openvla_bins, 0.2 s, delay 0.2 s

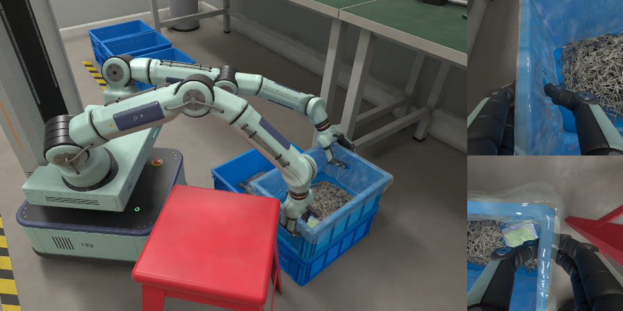R 218 241 1216, 11 72 69, -78 49 -38, 0, tips 0 -12 177, 15 11 178, -15 11 178. L 462 32 1493, 54 81 24, -77 58 -27, 3, tips 0 9 176, 15 -21 177, -15 -11 176. Camera 1248, -1 -78 -63

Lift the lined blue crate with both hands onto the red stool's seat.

129 120 123 128 128 128 0 128 128 128 128 128 128 128 128 128 127 121 122 128 128 128 0 128 128 128 128 128 128 128 128 128
